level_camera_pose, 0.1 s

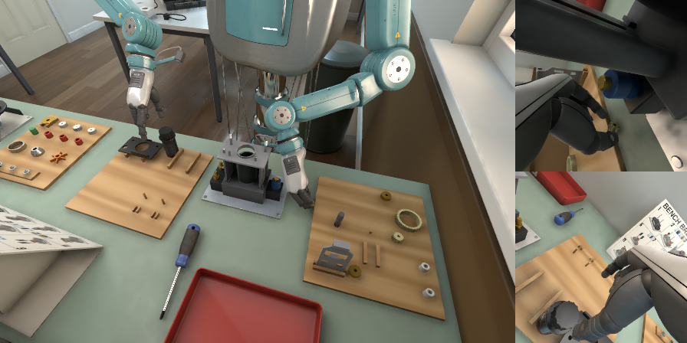R -280 423 553, 0 100 0, -19 0 -98, 57, tips 15 -2 124, 15 96 125, 6 44 74. L 132 537 395, 49 87 -1, 3 -1 100, 14, tips 15 -27 124, 15 -67 125, 6 -44 74. Base. Camera 567, 0 74 67, 100 -1 0
R430606388500600500481500402057t500500500i500500500m500500500 L533634349549587499503499600014t500500500i500500500m500500500 B500500500

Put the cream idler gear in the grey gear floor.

Rt501500501 L535638349549587499503499600014
